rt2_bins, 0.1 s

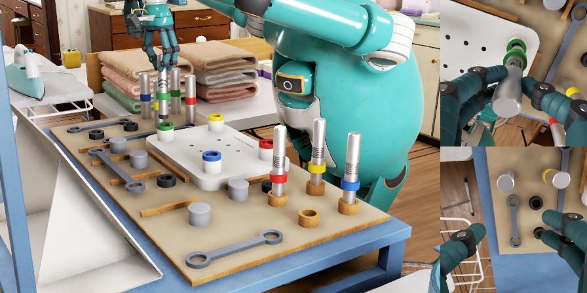R 427 -368 278, 0 0 -100, 0 100 0, 56, tips 0 -37 145, 12 36 147, -12 36 147. L 463 -120 231, -3 6 -100, 26 -96 -7, 13, tips 0 14 144, 12 -14 145, -12 -18 146. Base. Camera 1012 1100 516, -47 -81 -35, -86 51 0

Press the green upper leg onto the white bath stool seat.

0 128 128 128 128 128 128 141 128 128 128 128 128 128 128 128 128 128 128 128 128 128 128 255 128 128 128 128 128 128 128 128 128 128 128 128
